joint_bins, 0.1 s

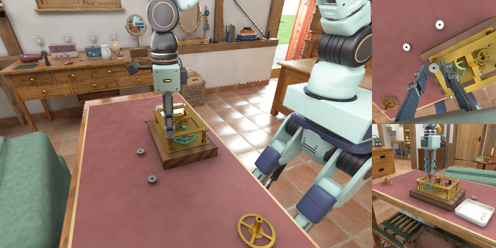R joints 3 35 -5 93 4 52 3, 558 -59 136, 0 0 -100, -20 -98 0, 34. Torso joints 375. Base. Camera 673 398 428, -29 -81 -52, -94 35 -1

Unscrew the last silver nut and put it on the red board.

121 129 118 128 136 129 168 62 128 128 128 128
